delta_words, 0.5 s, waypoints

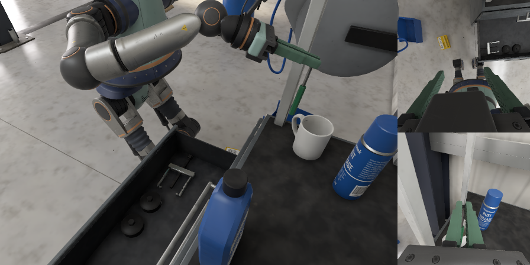R 235 278 486, 93 32 -15, -16 -1 -99, 6. L 115 174 825, 0 100 0, -49 0 -87, 80. Camera 885, 0 71 71, 100 1 0

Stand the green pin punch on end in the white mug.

R right 58 down 22 near 13 cw 1 tipright 4 open 1 L right 0 tipaway 0
